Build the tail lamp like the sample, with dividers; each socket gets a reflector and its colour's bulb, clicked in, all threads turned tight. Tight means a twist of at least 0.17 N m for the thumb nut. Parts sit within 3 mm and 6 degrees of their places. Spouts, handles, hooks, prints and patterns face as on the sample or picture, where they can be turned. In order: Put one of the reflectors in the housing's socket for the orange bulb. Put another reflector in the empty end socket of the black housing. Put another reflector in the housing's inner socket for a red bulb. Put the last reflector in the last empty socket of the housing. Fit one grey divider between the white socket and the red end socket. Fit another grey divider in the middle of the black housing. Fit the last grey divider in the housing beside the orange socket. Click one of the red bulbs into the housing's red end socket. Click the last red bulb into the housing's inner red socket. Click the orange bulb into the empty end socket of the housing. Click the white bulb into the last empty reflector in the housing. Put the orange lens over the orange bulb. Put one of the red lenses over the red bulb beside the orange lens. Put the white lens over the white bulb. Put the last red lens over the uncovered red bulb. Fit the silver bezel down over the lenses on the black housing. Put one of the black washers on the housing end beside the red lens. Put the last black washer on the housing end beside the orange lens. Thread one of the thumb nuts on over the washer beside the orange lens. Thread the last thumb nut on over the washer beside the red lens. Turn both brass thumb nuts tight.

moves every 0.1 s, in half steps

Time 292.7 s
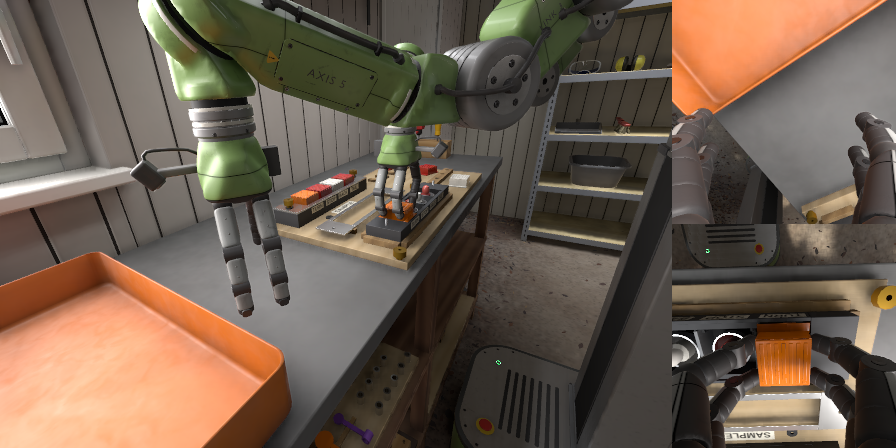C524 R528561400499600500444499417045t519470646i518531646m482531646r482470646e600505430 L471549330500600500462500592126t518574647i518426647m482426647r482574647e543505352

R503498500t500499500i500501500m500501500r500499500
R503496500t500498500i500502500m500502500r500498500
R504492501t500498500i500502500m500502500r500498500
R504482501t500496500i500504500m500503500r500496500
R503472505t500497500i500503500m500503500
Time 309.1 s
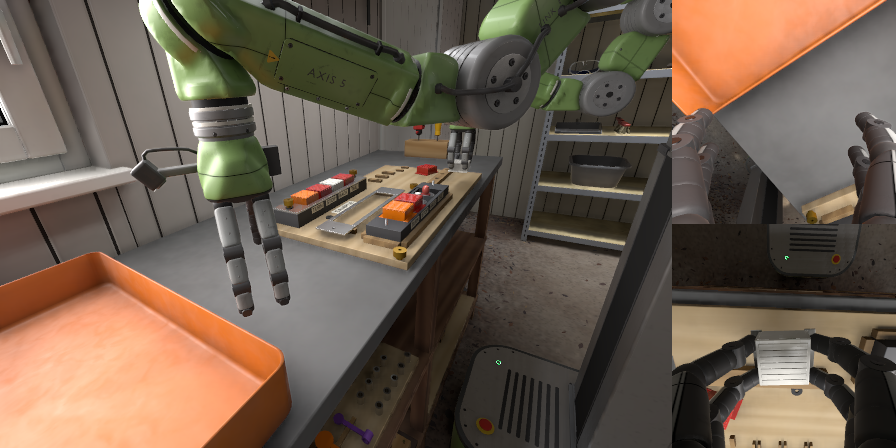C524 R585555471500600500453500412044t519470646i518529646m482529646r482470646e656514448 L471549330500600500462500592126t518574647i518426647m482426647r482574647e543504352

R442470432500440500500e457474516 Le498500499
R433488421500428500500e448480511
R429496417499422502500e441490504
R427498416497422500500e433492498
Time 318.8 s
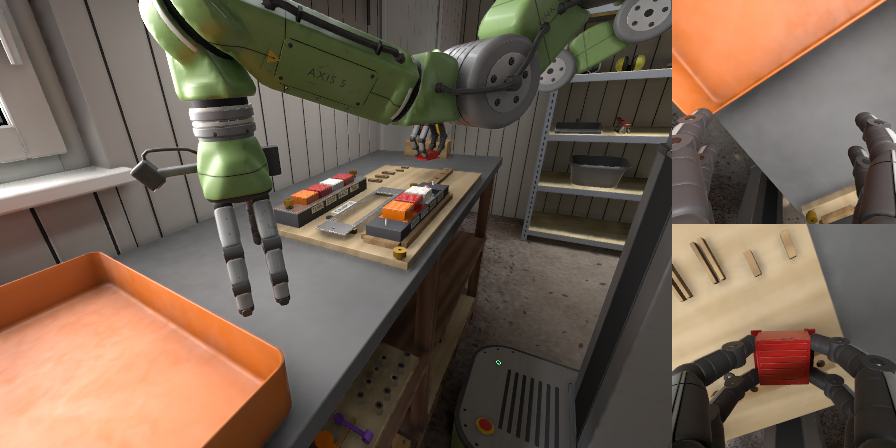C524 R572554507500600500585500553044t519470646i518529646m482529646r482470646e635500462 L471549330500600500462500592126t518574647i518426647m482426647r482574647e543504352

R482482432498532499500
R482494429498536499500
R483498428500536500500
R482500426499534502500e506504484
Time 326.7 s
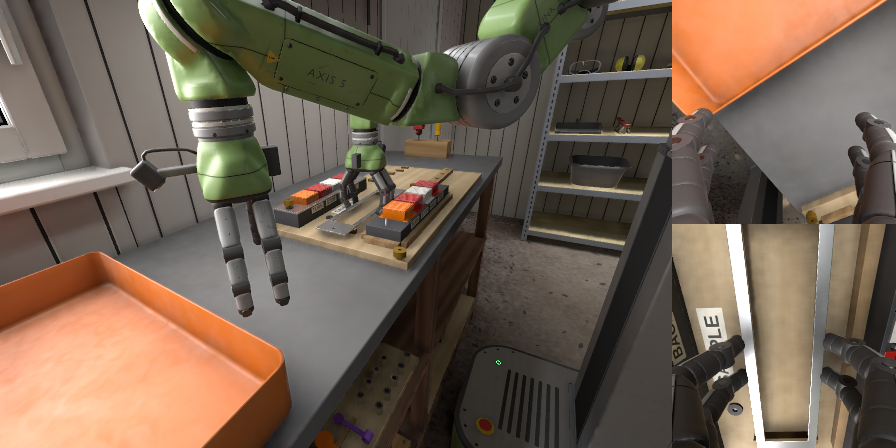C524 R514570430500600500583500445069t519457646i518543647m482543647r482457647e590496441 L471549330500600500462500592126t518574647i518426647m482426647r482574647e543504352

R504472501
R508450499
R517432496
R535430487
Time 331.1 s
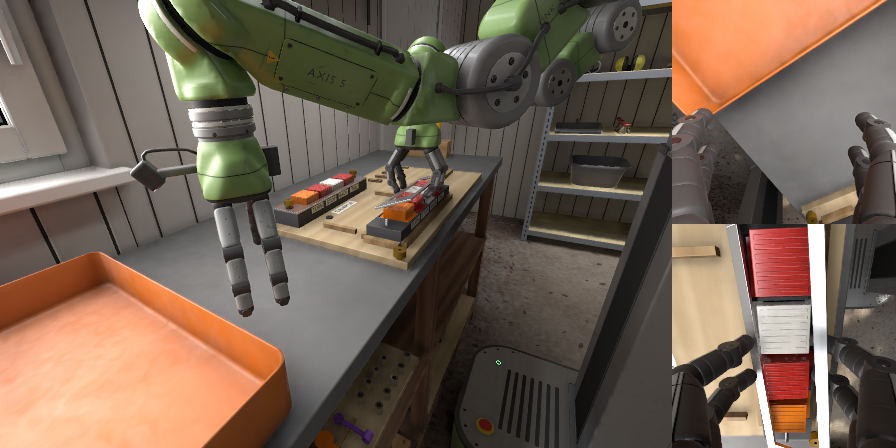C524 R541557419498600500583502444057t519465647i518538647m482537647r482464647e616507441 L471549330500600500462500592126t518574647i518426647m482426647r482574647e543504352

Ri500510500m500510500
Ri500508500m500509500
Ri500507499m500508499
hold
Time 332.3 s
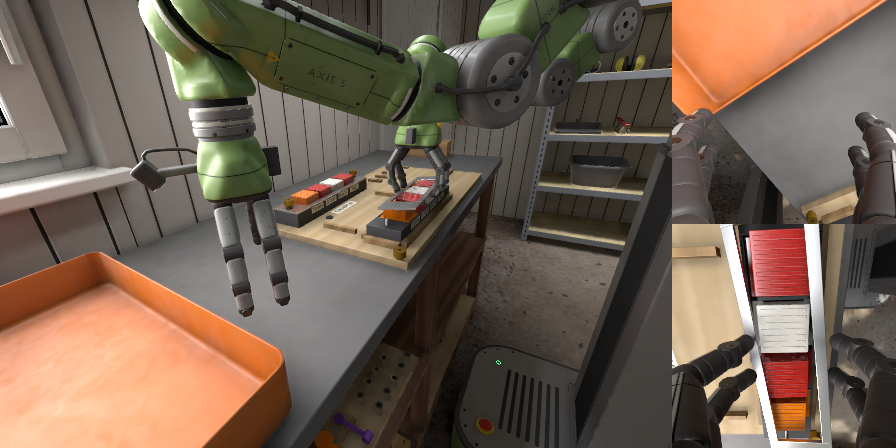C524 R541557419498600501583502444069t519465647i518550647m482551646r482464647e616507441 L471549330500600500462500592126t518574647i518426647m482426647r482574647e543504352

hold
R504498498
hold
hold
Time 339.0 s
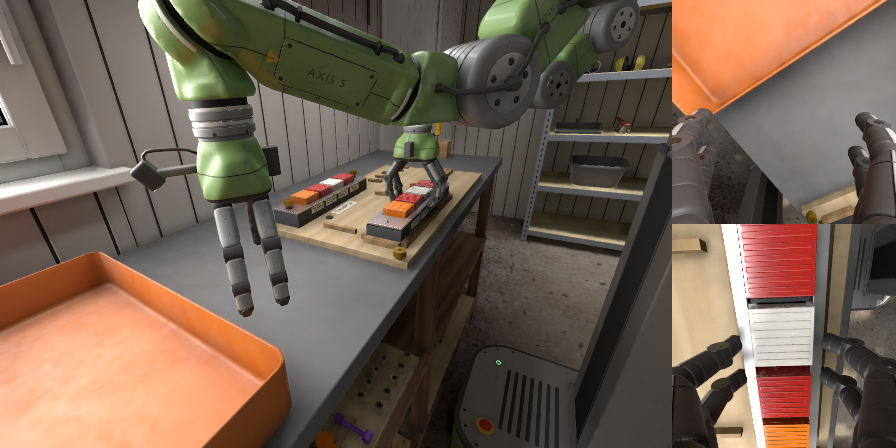C524 R541563419500600501583500444070t519456646i518542646m482542646r482456647e615508440 L471549330500600500462500592126t518574647i518426647m482426647r482574647e543504352

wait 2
R503500500t500507500i500489499m500488499r500514499
R503502500t500502500i500496500m500496500r500505500
Rt500499500i500501500m500501500r500499500
R502498501t500499500i500501500m500501500r500499500
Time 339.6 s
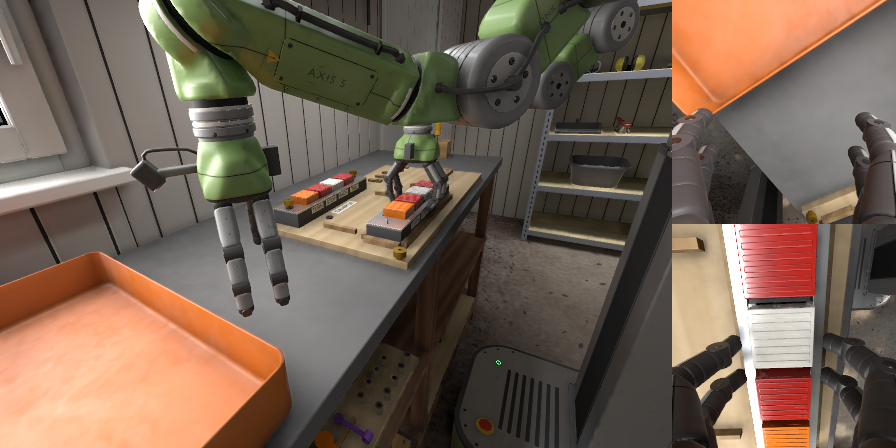C524 R541564419500600501583500444073t519454647i518543647m482543646r482455647e615508440 L471549330500600500462500592126t518574647i518426647m482426647r482574647e543504352

R502496501t500498500i500502500m500502500r500498500
R502492501t500498500i500502500m500502500r500498500
R503484500t500496500i500504500m500504500r500497500
R504474501t500498500i500503500m500503500
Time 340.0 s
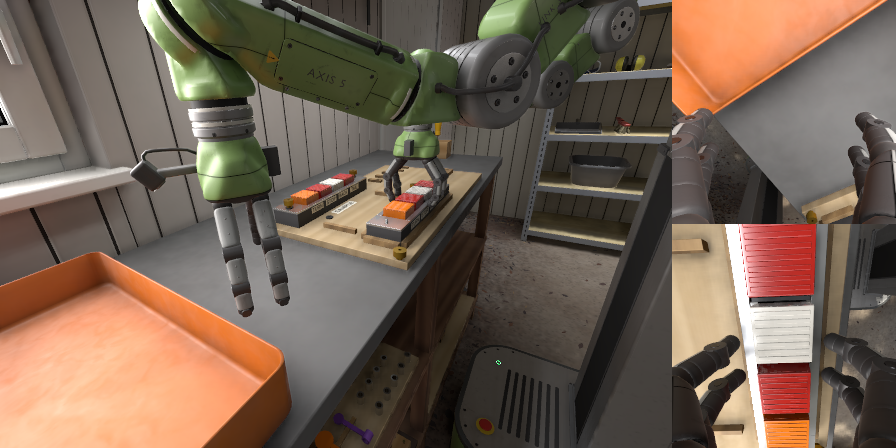C524 R541562419500600501583500444079t519451647i518546647m482546646r482452647e615508440 L471549330500600500462500592126t518574647i518426647m482426647r482574647e543504352

R504460501i500504500m500503500
R503448500
R503454500
R502470501
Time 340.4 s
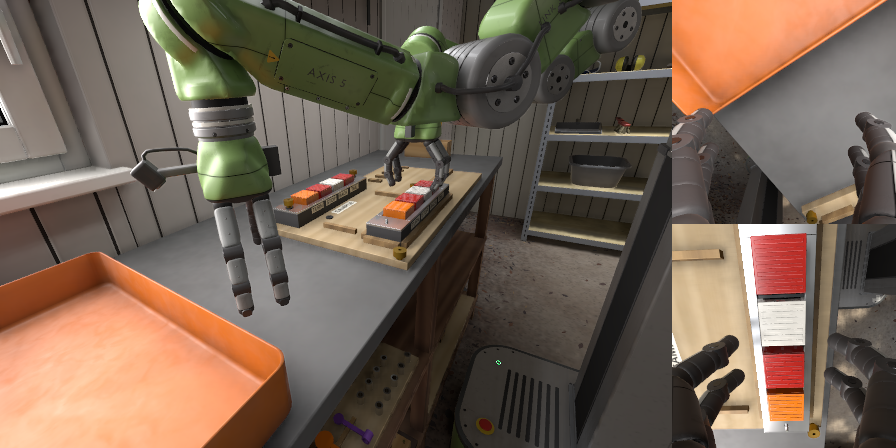C524 R541552419500600501583501444082t519451647i518548647m482548646r482452647e614505440 L471549330500600500462500592126t518574647i518426647m482426647r482574647e543504352

R502486501
hold
hold
B500503500
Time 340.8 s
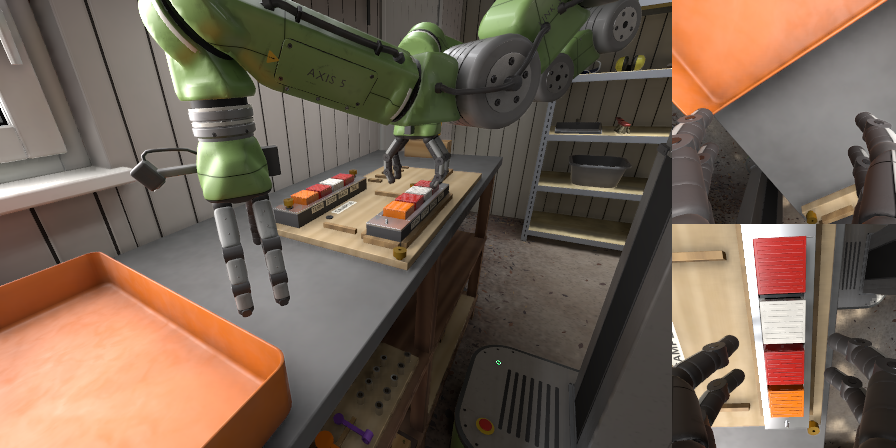C524 R541551419500600501583500444082t519451647i518549647m482548646r482452647e614504440 L471549330500600500462500592126t518574647i518426647m482426647r482574647e543504352

B499511500
B498522500
B497533500
B497542500
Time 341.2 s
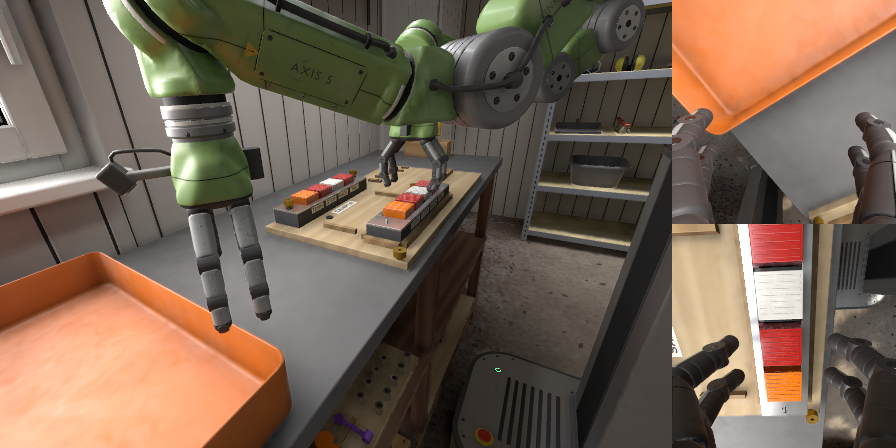C524 R536551410500600500583500444082t519451647i518549647m482548646r482452647e609504432 L466549322500600500462500592126t518574647i518426647m482426647r482574647e539504345

R498500490 B496546500
B496547500
B496544500
B497538500
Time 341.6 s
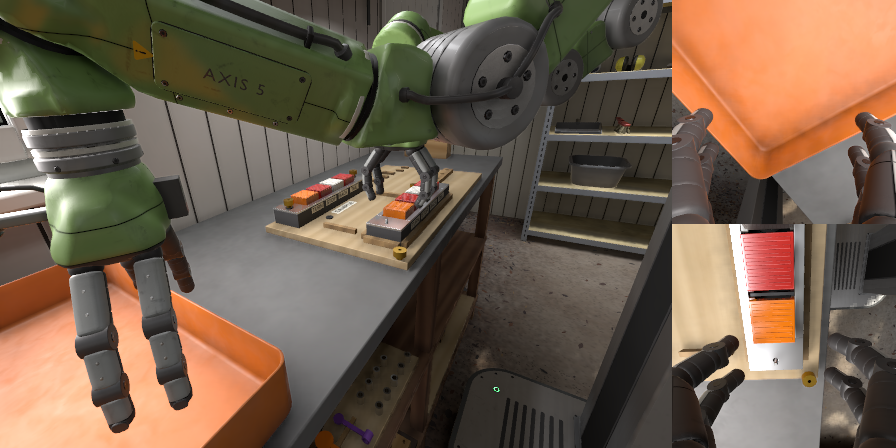C524 R526552391501600501583500444082t519451647i518549647m482548646r482452647e600504415 L455550302500600501462500592126t518574647i518426647m482426647r482574647e529504327

B498529500
B499518500
hold
hold
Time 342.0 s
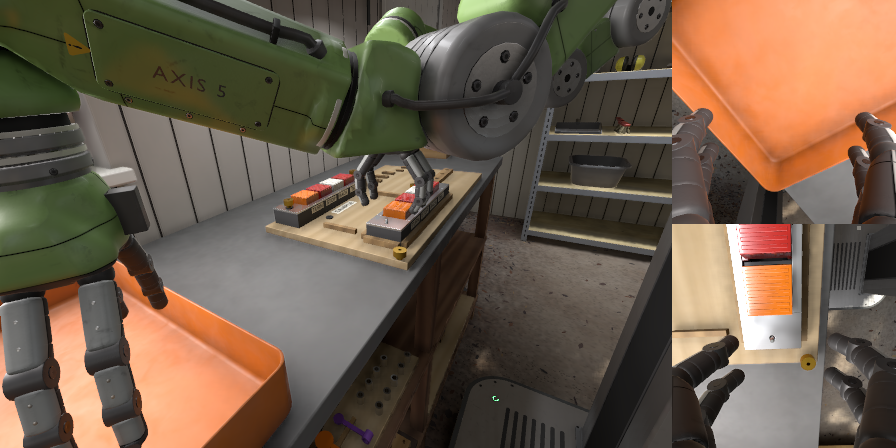C524 R523552385500600501583500444082t519451647i518549647m482548646r482452647e596505407 L452550297500600500462500592126t518574647i518426647m482426647r482574647e525504320

hold
hold
hold
hold
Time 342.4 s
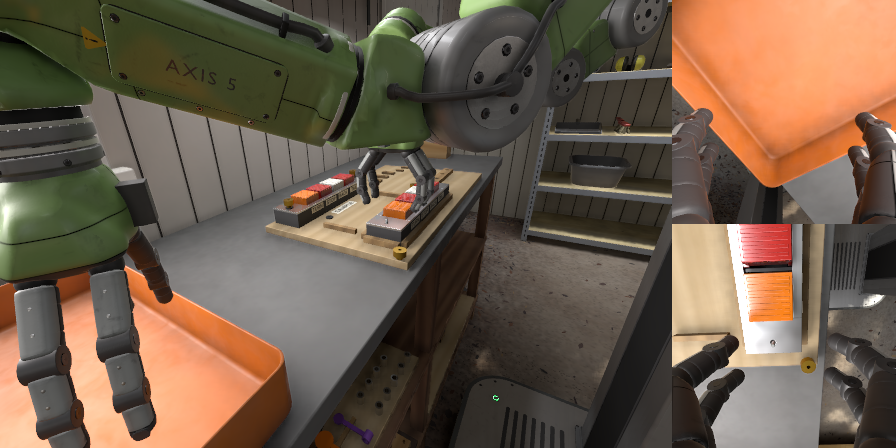C524 R523551386500600501583500444082t519451647i518549647m482548646r482452647e596504407 L453549298500600500462500592126t518574647i518426647m482426647r482574647e525504320

hold
hold
hold
hold
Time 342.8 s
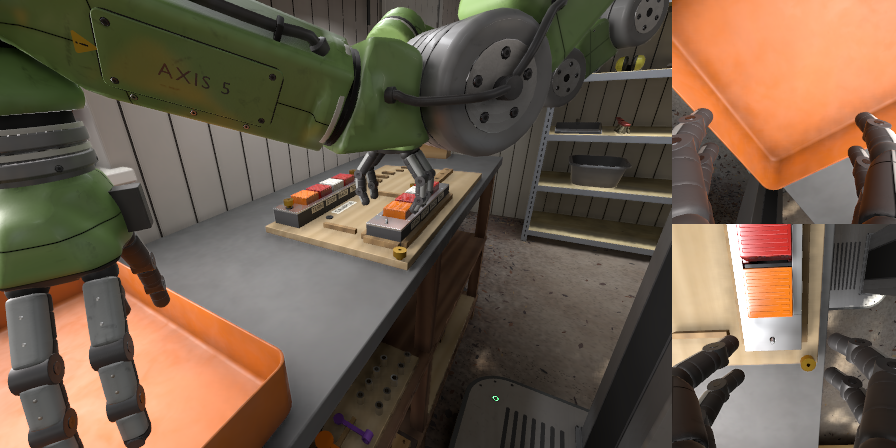C524 R523551386500600501583500444082t519451647i518549647m482548646r482452647e596504407 L453549298500600500462500592126t518574647i518426647m482426647r482574647e525504319

Rt500499500i500502500m500502500r500498500 L504496501
Rt500492502i500508502m500509502r500491502
Rt500485502i500517502m500518502r500483502
Rt500481501i500521500m500522500r500479500
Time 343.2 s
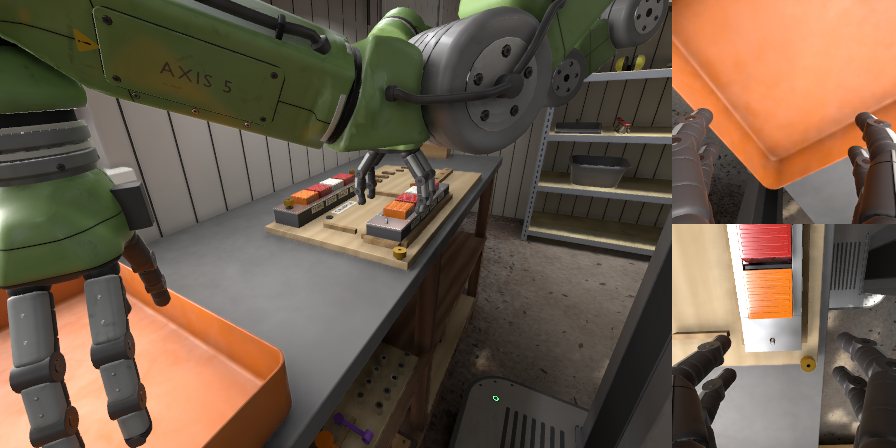C524 R523551386500600501583500444105t519440649i518561649m482561648r482439649e596504407 L453549298500600500462500592126t518574647i518426647m482426647r482574647e525504319

Rt500483498i500517498m500517498r500483498
Rt500489498r500491498
Ri500504499
Rt500499500m500501500
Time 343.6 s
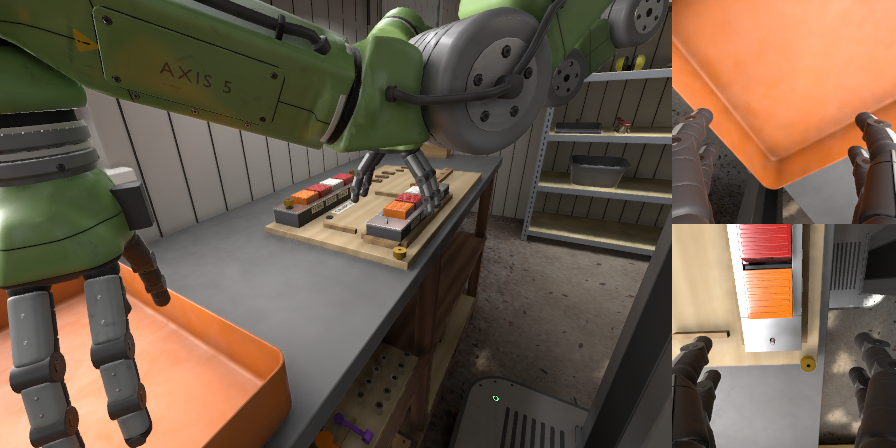C524 R523551386500600501583500444126t519425647i518574646m482574646r482427647e596504407 L453549298500600500462500592126t518574647i518426647m482426647r482574647e525504319

Rt500501500i500499500m500499500r500501500
R505498504500502500500t500510500i500493500m500493500r500506500
R508498512500506500500t500512500i500488500m500488500r500512500
R514500530500514500500t500511500i500489500m500488500r500511500
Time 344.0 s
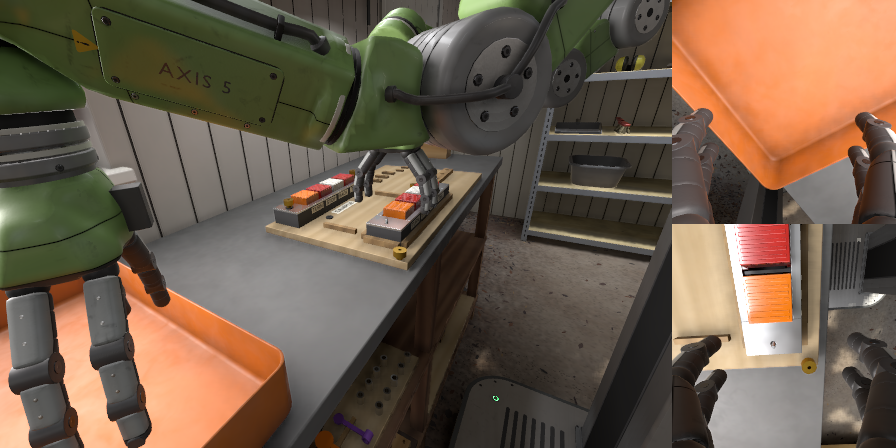C524 R524551387500600501581500442117t519434647i518567647m482567647r482433647e596505408 L453549298500600500462500592126t518574647i518426647m482426647r482574647e525504319

R519500548500522500500t500508500i500489500m500489500r500511500
R527500563500528500500t500506500i500489500m500488500r500511500
R531500574500534500500t500505500i500489500m500488500r500511500
R531502577500536500500t500505500i500489500m500488500r500511500
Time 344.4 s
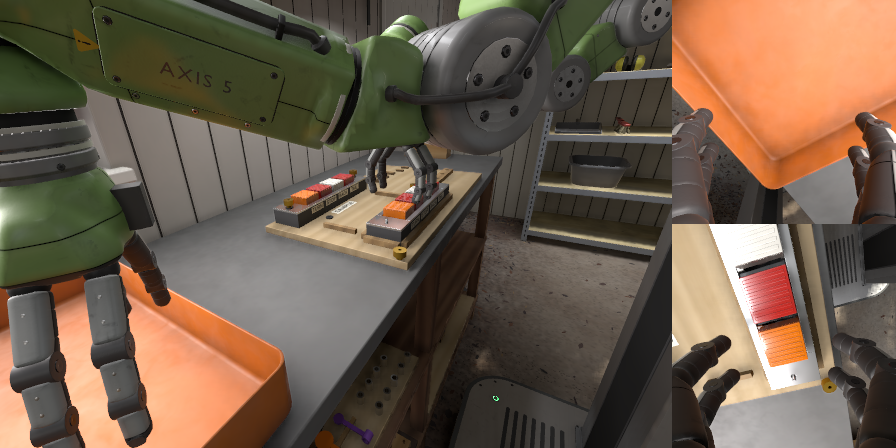C524 R529552402500600500565500424092t519444647i518552647m482551647r482448647e602507413 L453549298500600500462500592126t518574647i518426647m482426647r482574647e525504319

R531502577500536500500t500506499i500489497m500488495r500511497
R531500577500536500500t500508499i500488493m500488491r500511493
R531500577501538498500t500508500i500488488m500487486r500512488
R533502578501538498500t500509497i500488486m500489488r500512486
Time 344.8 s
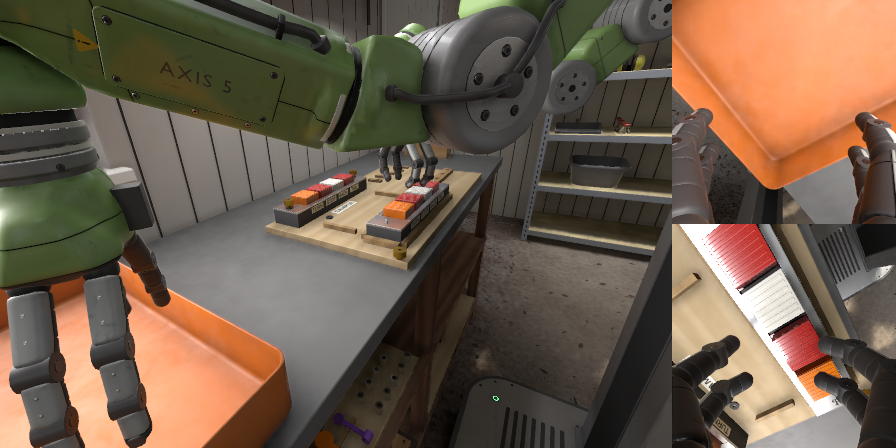C524 R535552419500600500541500409067t519453647i518536638m482534636r482464638e609509418 L453549298500600500462500592126t518574647i518426647m482426647r482574647e525504319

R532502580503536500500t500509493i500489490m500490492r500511490
R530502579502536501500t500509490i500490495m500490497r500511495
R531500577500536500500t500510488i500492499m500494499r500509499
R534500577501536498500t500511491m500495500r500505500
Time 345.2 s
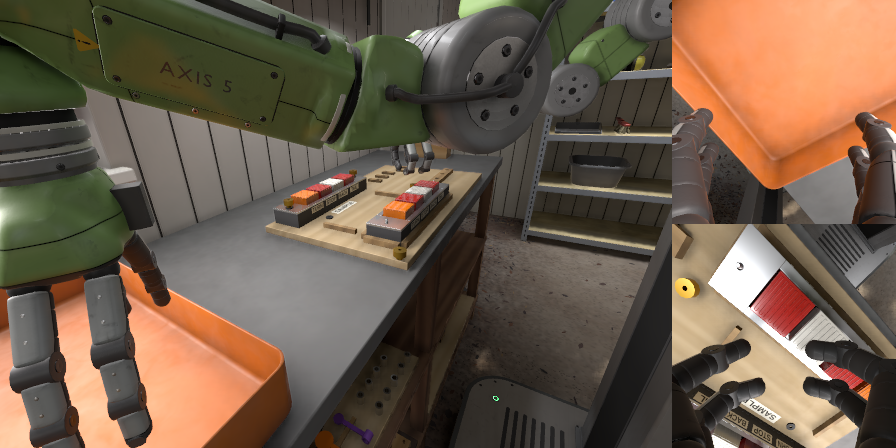C524 R542552436500600499515499401042t519466635i518525631m482524631r482476631e614511421 L453549298500600500462500592126t518574647i518426647m482426647r482574647e525504319

R531502577501536498500t500510494r500503500
R530502579501536498500t500507498
R533500578502536501500t500506499i500499500
R533500578502536501500t499500500i500498500m500499500r500501500
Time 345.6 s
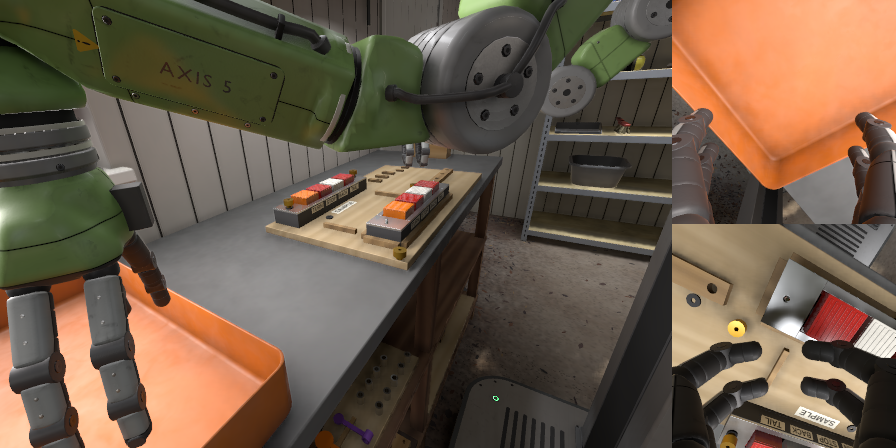C524 R548553453500600499487499401031t519476631i518523631m482522631r482478631e617511424 L453549298500600500462500592126t518574647i518426647m482426647r482574647e525504319

R533502578501536498500t500503500i500499500m500500499
R531500577501536498500m500501500
R531500577503536500500i500501500m500501500
R531508577502536501500
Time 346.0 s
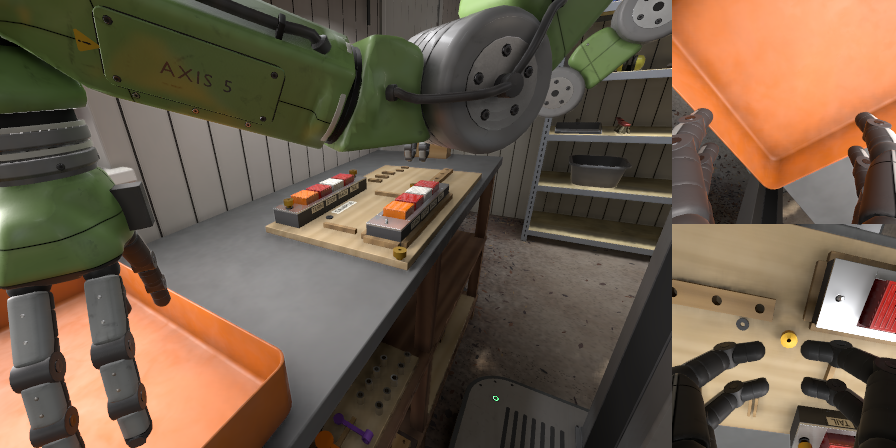C524 R555553470500600500460500408028t519478631i518522631m482523630r482478631e616511428 L453549298500600500462500592126t518574647i518426647m482426647r482574647e525504319

R530516576502536501500
R526530562501528498500
R521544547501516498500
R512552529502508501500
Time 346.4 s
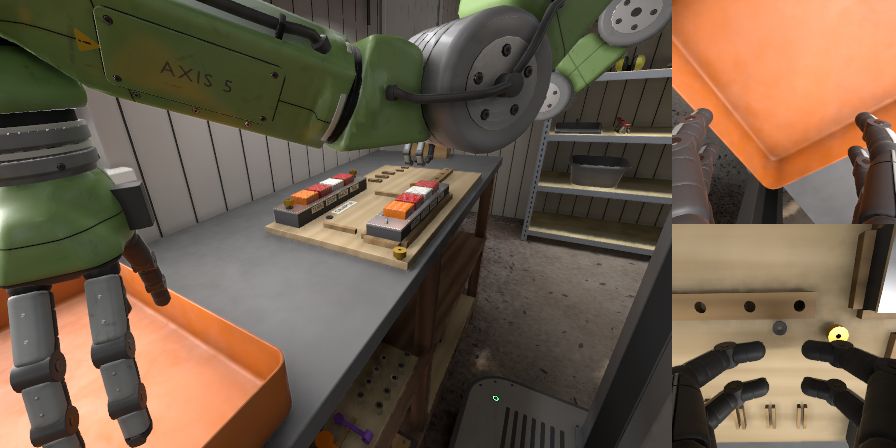C524 R559561483500600500445500417029t519478631i518522631m482523630r482478631e615513432 L453549298500600500462500592126t518574647i518426647m482426647r482574647e525504319

R507554514
R505546504r500499500
R504534501
R503520500
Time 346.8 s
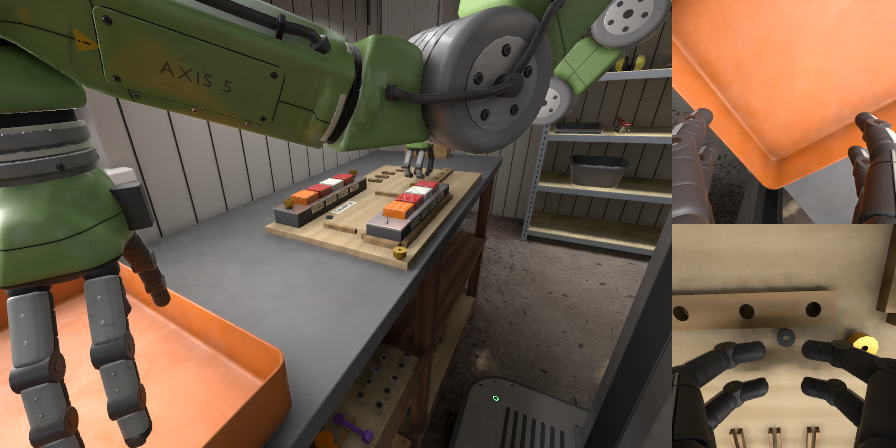C524 R560570484500600500444500417029t519478631i518523631m482523630r482478631e616516432 L453549298500600500462500592126t518574647i518426647m482426647r482574647e525504319

hold
hold
R503502500
R501508498
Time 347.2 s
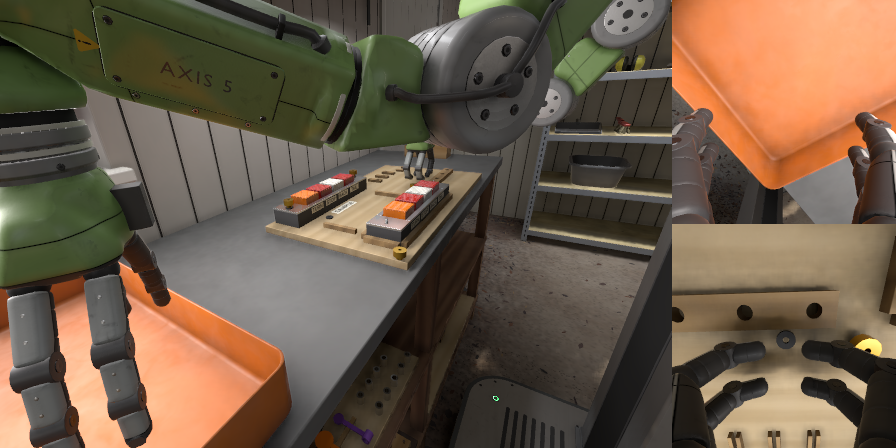C524 R560571484500600500444500417029t519478631i518523631m482523630r482477631e617516432 L453549298500600500462500592126t518574647i518426647m482426647r482574647e525504319

R500514497
R501516498
R503516500
R503510500500500500500
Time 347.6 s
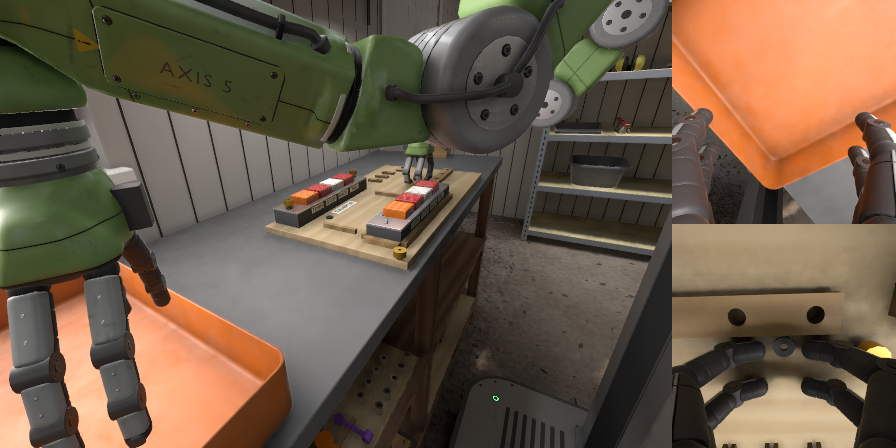C524 R560575483500600500444500417029t519478631i518522631m482523630r482477631e617517432 L453549298500600500462500592126t518574647i518426647m482426647r482574647e525504319

hold
hold
Rt500503500i500497500m500497500r500503500
Rt500505500i500495500m500495500r500505500
Ri500495500r500505500
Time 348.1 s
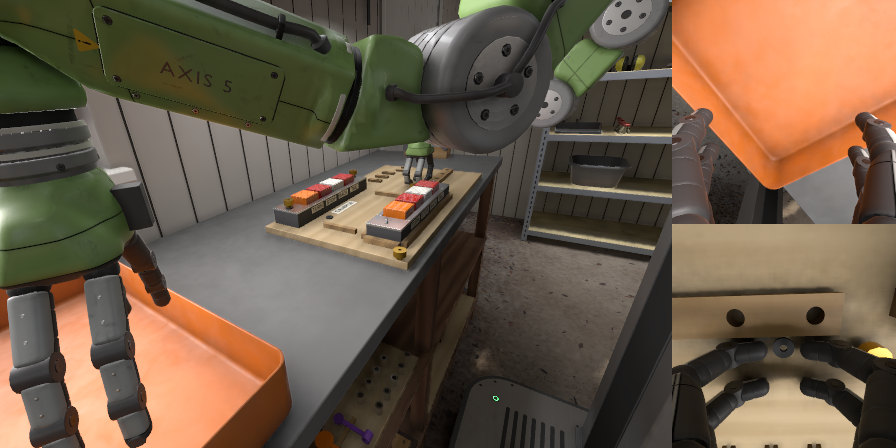C524 R559575483500600500444500417024t519480631i518520631m482521630r482479631e617517431 L453549298500600500462500592126t518574647i518426647m482426647r482574647e525504319

Rt500503500i500495500m500495500r500505500
Rt500502500i500495500m500495500r500505500
Rt500502500i500495500m500495500r500505500
Rt500503500i500495500m500495500r500505500
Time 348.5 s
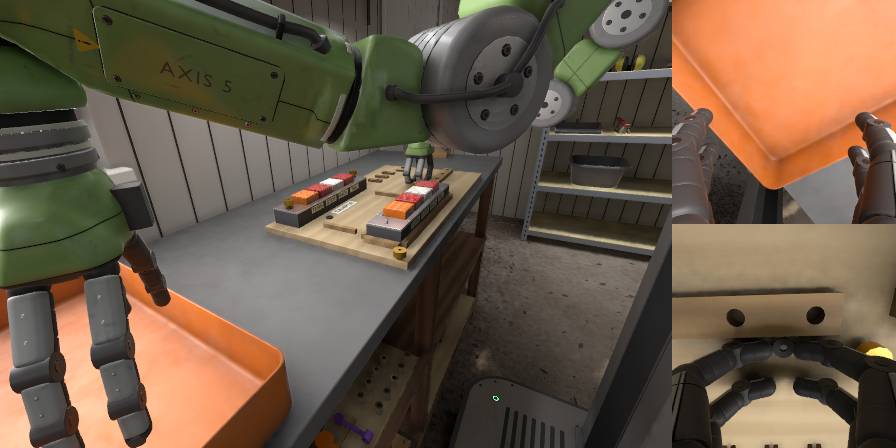C524 R559575483500600500444500417015t519484631i518515631m482515630r482485631e617517431 L453549298500600500462500592126t518574647i518426647m482426647r482574647e525504319

Rt500504500i500500499m500495500r500505500
Rt500499500i500501500m500495500r500505500
Rm500495500r500505500
Rm500495500r500505500
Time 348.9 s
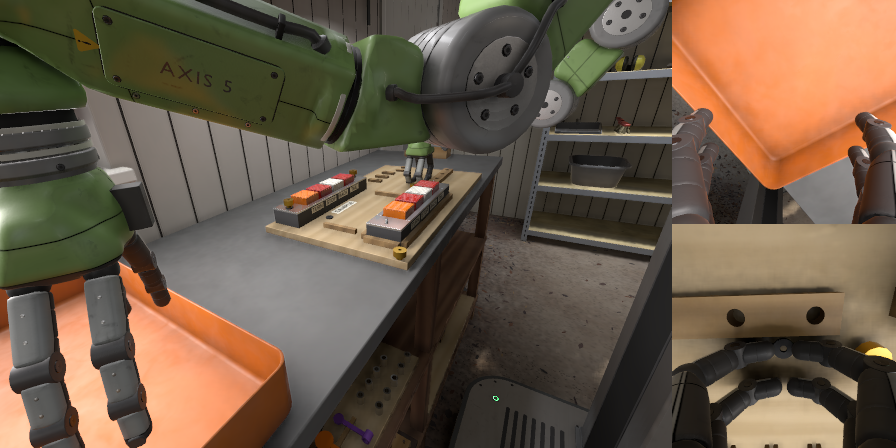C524 R559575483500600500444500417014t519484631i518514631m482509631r482491631e617517432 L453549298500600500462500592126t518574647i518426647m482426647r482574647e525504319

Rm500495500r500505500
Rt500503499i500497499m500498499r500502499
Rt500506498i500493497m500496497r500505496
Rt500506500i500495500m500497499r500503499
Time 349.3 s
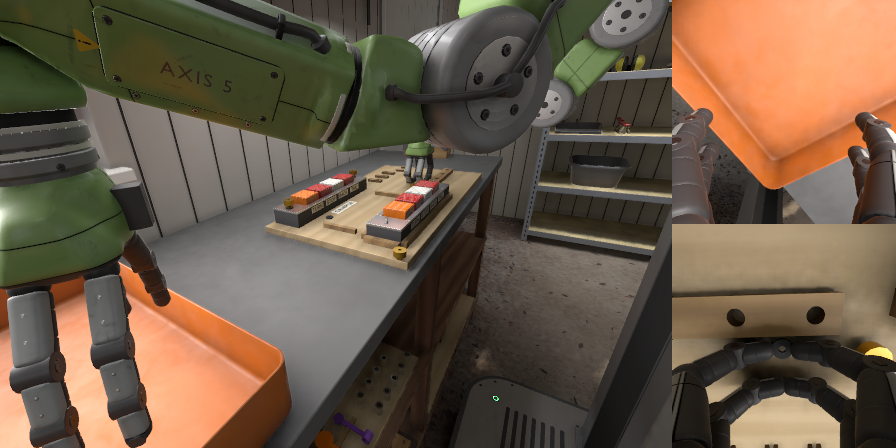C524 R559575483500600500444500417012t519485631i518514630m482507630r482494631e617517432 L453549298500600500462500592126t518574647i518426647m482426647r482574647e525504319

Rt500502499i500498499m500498499r500502499
Rt500504498i500495497m500495498r500505498
Ri500494496m500494497r500506497
Rt500505498i500493497r500507497
Rm500494497
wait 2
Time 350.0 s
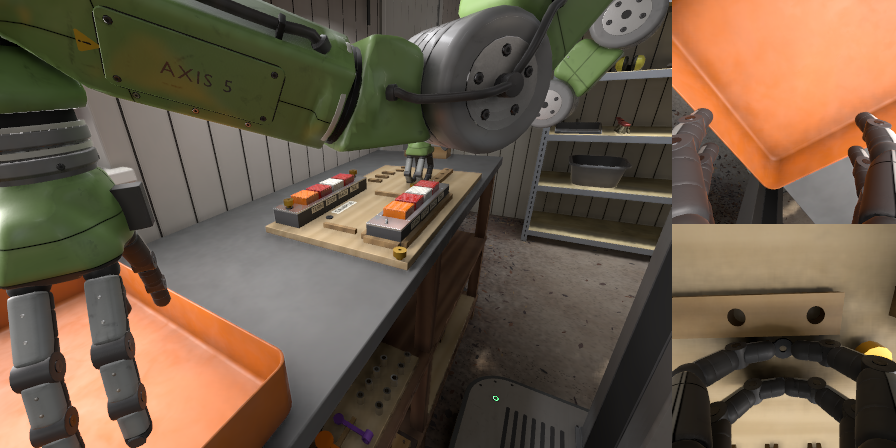C524 R559575483500600500444500417012t519486631i518514631m482506631r482495631e617517432 L453549298500600500462500592126t518574647i518426647m482426647r482574647e525504319

R503490500
R503480500
R500460500
R500444497500502500500
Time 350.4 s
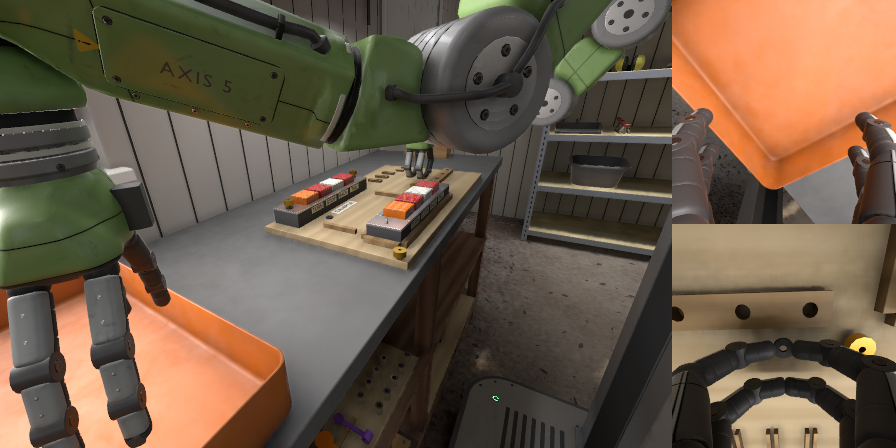C524 R559568483500600500444500417012t519486631i518514631m482506631r482495631e616516432 L453549298500600500462500592126t518574647i518426647m482426647r482574647e525504319

R492434491500514500500
R486436480498530499500
R483460459498552499500
R484486436500568500500
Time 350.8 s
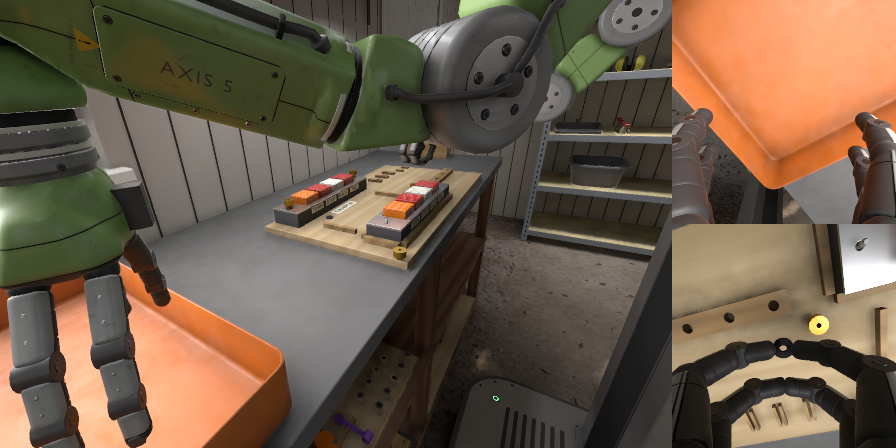C524 R556558478500600500427500432012t519486631i518514631m482506631r482495631e615514431 L453549298500600500462500592126t518574647i518426647m482426647r482574647e525504319

R500498421500572500500
R518500415499570502500
R528506424497562500500
R527510441497550500500
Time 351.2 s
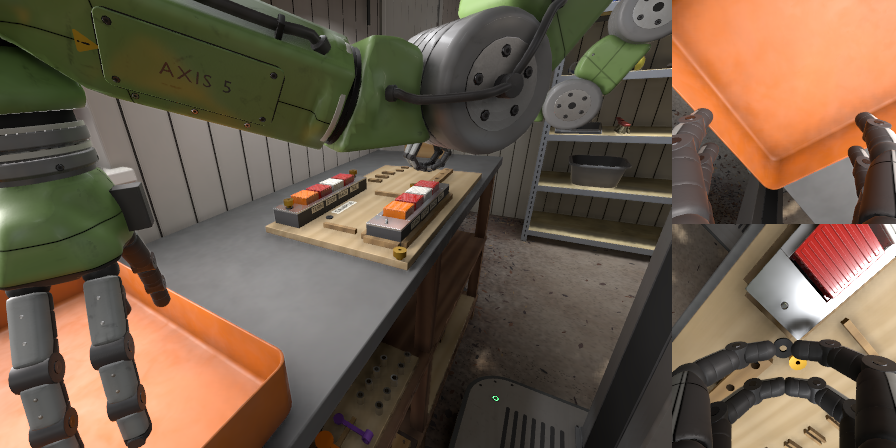C524 R558558461500600501403500477012t519486631i518514631m482506631r482495631e622517423 L453549298500600500462500592126t518574647i518426647m482426647r482574647e525504319

R519516466499528502500
R508518488
R501512498
R502504501498500499500
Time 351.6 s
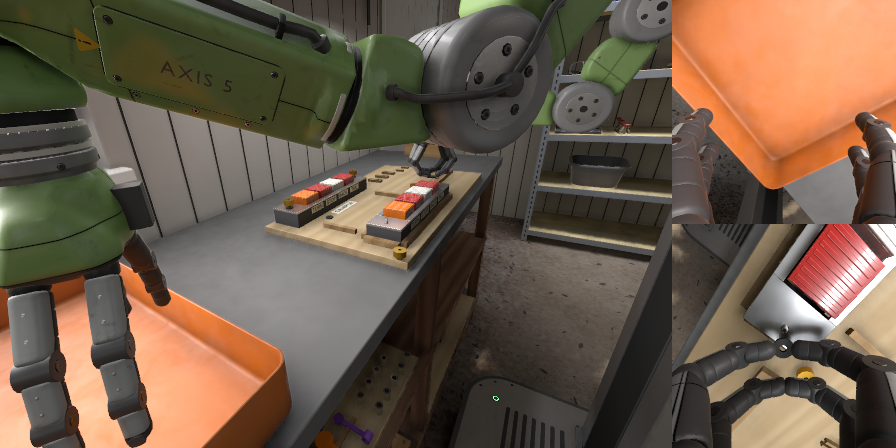C524 R560561456500600500401500489012t519486631i518514631m482506631r482495631e626519421 L453549298500600500462500592126t518574647i518426647m482426647r482574647e525504319

hold
hold
hold
hold
